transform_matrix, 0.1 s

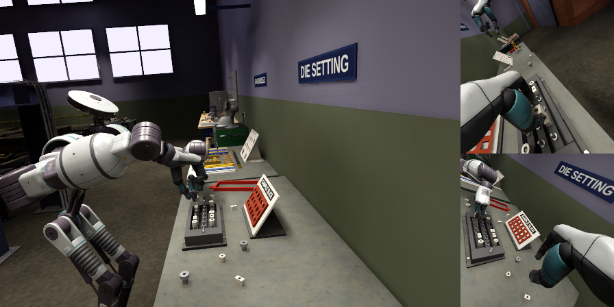R 775 -505 1183, 12 16 -98, 57 79 20, 16, tips 21 33 153, 23 84 155, 9 54 93. L 628 -62 988, -1 -4 -100, -19 98 -4, 8, tips 21 -38 153, 24 -77 154, 9 -55 80. Base. Camera 1060 -1370 1497, -17 96 -22, 98 16 -8
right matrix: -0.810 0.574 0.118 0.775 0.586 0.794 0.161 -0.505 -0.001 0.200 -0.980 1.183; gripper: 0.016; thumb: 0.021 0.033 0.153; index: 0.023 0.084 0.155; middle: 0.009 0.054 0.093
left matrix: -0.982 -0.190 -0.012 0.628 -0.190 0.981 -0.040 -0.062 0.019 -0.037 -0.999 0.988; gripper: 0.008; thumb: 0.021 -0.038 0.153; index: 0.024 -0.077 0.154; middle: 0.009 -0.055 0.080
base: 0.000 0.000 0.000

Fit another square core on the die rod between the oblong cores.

right matrix: -0.810 0.574 0.119 0.775 0.586 0.794 0.162 -0.505 -0.001 0.201 -0.980 1.183; index: 0.023 0.084 0.154; middle: 0.008 0.054 0.093
left matrix: -0.977 -0.211 -0.003 0.656 -0.211 0.977 -0.044 -0.108 0.012 -0.042 -0.999 0.989; gripper: 0.000; thumb: 0.022 -0.051 0.149; index: 0.025 -0.064 0.151; middle: 0.009 -0.055 0.079
